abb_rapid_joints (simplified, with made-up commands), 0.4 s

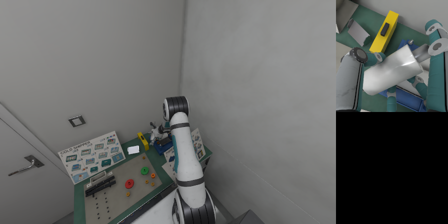R joints 22 45 105 92 23 10, 682 -146 226, 58 18 -79, -33 -83 -44, 48, tips 0 -33 146, 89 -29 145, 18 26 146, -19 26 146, -89 -29 145. Torso joints 872. Base. Camera 17 137 1033, 67 -44 -60, -55 -83 0
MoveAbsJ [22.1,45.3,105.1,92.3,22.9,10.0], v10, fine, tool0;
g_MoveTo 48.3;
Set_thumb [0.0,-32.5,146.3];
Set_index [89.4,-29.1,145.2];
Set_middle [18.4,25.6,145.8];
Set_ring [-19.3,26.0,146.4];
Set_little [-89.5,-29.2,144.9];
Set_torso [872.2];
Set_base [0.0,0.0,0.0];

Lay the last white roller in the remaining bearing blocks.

MoveAbsJ [25.0,48.4,103.8,97.2,22.5,20.3], v150, fine, tool0;
g_MoveTo 33.2;
Set_thumb [-1.0,-4.8,131.4];
Set_index [89.0,-29.1,145.3];
Set_middle [15.1,5.5,137.6];
Set_ring [-10.8,5.2,136.9];
Set_little [-90.1,-29.3,145.0];
